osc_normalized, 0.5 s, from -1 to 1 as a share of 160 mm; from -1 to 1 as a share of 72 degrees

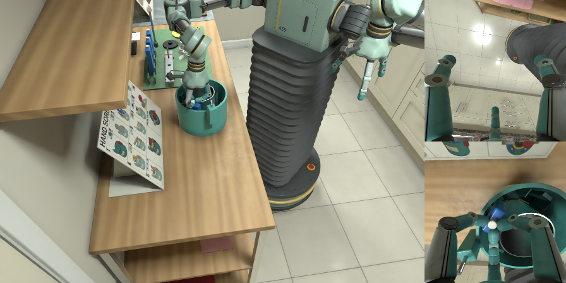R 552 -116 1023, 11 -5 -99, -94 -34 -9, 13, tips 0 -22 137, 12 5 129, -9 2 129. L 281 342 1199, 0 0 -100, 0 -100 0, 142, tips 0 82 147, 71 -41 147, -71 -41 147. Base. Camera 1134 533 1780, -48 -46 -75, -67 74 -3

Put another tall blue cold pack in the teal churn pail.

[0.000, 0.000, 0.055, 0.017, 0.030, 0.000, 0.67, 0.000, -0.023, -0.001, 0.017, 0.009, 0.001, -0.027, 0.015, 0.002, 0.000, 0.000, 0.000, 0.000, 0.000, 0.000, -1.00, 0.000, 0.000, 0.000, 0.000, 0.000, 0.000, 0.000, 0.000, 0.000, 0.000, 0.000, 0.000]
